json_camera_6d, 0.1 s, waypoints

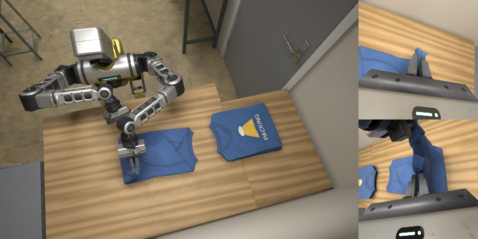R -239 55 1061, 35 83 44, -93 38 3, 7. L -189 209 997, 8 89 46, -96 19 -19, 8. Base. Camera 1223, 3 -38 -93
{"right": {"position": [-0.239, 0.055, 1.061], "rotation": [0.143, 0.417, -0.898, -0.926, 0.377, 0.027], "gripper": 0.007}, "left": {"position": [-0.189, 0.209, 0.997], "rotation": [0.251, 0.425, -0.870, -0.964, 0.186, -0.187], "gripper": 0.008}, "base": [0.000, 0.000, 0.000]}

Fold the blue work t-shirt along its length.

{"right": {"position": [-0.271, 0.065, 1.056], "rotation": [0.111, 0.420, -0.901, -0.940, 0.340, 0.042], "gripper": 0.008}, "left": {"position": [-0.235, 0.221, 0.992], "rotation": [0.246, 0.424, -0.871, -0.966, 0.180, -0.186], "gripper": 0.008}, "base": [0.000, 0.000, 0.072]}
